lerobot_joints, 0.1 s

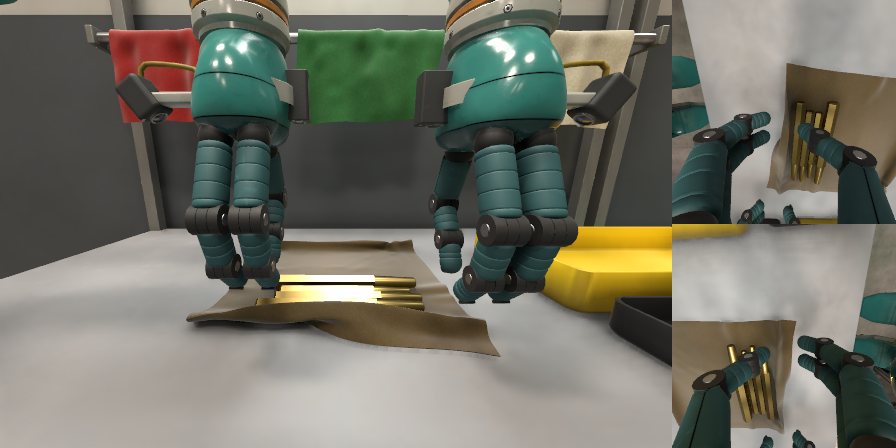R joints 107 60 -68 129 -82 90 94, 364 -100 63, 0 0 -100, -100 0 0, 30, tips 0 -24 146, 12 23 147, -12 23 147. L joints 109 52 -69 124 -83 91 95, 374 60 67, 0 -1 -100, 100 -1 0, 29, tips 0 24 145, 12 -23 146, -12 -23 146. Torso joints 412. Base. Head 0 13. Camera 193 0 134, 98 0 -22, 0 -100 0
{"right_j1.pos": 106.7, "right_j2.pos": 59.7, "right_j3.pos": -68.3, "right_j4.pos": 129.2, "right_j5.pos": -82.2, "right_j6.pos": 90.4, "right_j7.pos": 93.8, "right_grip.pos": 24, "right_thumb_x.pos": 0.0, "right_thumb_y.pos": -24.2, "right_thumb_z.pos": 145.8, "right_index_x.pos": 11.5, "right_index_y.pos": 22.8, "right_index_z.pos": 146.7, "right_middle_x.pos": -11.5, "right_middle_y.pos": 23.1, "right_middle_z.pos": 147.0, "left_j1.pos": 109.1, "left_j2.pos": 52.4, "left_j3.pos": -69.1, "left_j4.pos": 123.6, "left_j5.pos": -82.8, "left_j6.pos": 90.9, "left_j7.pos": 95.1, "left_grip.pos": 23, "left_thumb_x.pos": 0.0, "left_thumb_y.pos": 23.8, "left_thumb_z.pos": 145.1, "left_index_x.pos": 11.5, "left_index_y.pos": -22.6, "left_index_z.pos": 146.1, "left_middle_x.pos": -11.5, "left_middle_y.pos": -22.9, "left_middle_z.pos": 146.4, "t1.pos": 412.1, "forward.pos": 0.0, "left.pos": 0.0, "turn_left.pos": 0.0, "pan.pos": 0.1, "tilt.pos": 12.5}

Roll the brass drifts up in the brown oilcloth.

{"right_j1.pos": 105.6, "right_j2.pos": 59.4, "right_j3.pos": -69.1, "right_j4.pos": 128.5, "right_j5.pos": -83.9, "right_j6.pos": 89.8, "right_j7.pos": 92.9, "right_grip.pos": 24, "right_thumb_x.pos": 0.0, "right_thumb_y.pos": -24.2, "right_thumb_z.pos": 146.0, "right_index_x.pos": 11.5, "right_index_y.pos": 23.2, "right_index_z.pos": 146.7, "right_middle_x.pos": -11.5, "right_middle_y.pos": 23.1, "right_middle_z.pos": 146.5, "left_j1.pos": 107.7, "left_j2.pos": 55.1, "left_j3.pos": -68.9, "left_j4.pos": 124.9, "left_j5.pos": -83.2, "left_j6.pos": 90.6, "left_j7.pos": 93.4, "left_grip.pos": 24, "left_thumb_x.pos": 0.0, "left_thumb_y.pos": 24.1, "left_thumb_z.pos": 145.1, "left_index_x.pos": 11.5, "left_index_y.pos": -22.9, "left_index_z.pos": 146.1, "left_middle_x.pos": -11.5, "left_middle_y.pos": -22.3, "left_middle_z.pos": 146.3, "t1.pos": 412.0, "forward.pos": 0.0, "left.pos": 0.1, "turn_left.pos": 0.0, "pan.pos": 0.1, "tilt.pos": 12.7}
